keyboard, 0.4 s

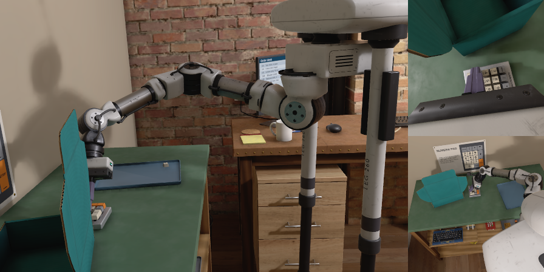R -311 420 901, -2 82 -57, -100 1 4, 0. Base. Camera 475, -1 27 96, 100 5 0

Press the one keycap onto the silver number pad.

> f7 s1
